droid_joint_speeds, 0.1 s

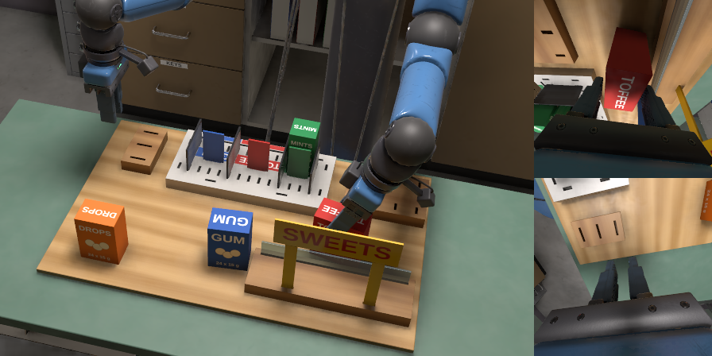R joints 0 29 79 0 -108 73, 601 -220 154, 0 0 -100, 96 29 0, 20. L joints 14 24 76 22 -102 -94, 573 250 107, 3 -37 -93, 100 9 0, 60. Torso joints 830. Base. Camera 1453 538 1078, -64 -32 -70, -49 87 5

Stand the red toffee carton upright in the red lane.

[0.00, 0.00, -0.01, 0.00, 0.00, 0.00, 0.78, 0.00, 0.00, -0.01, 0.00, 0.00, 0.00, 0.51, 0.000, 0.000, 0.000, 0.00]
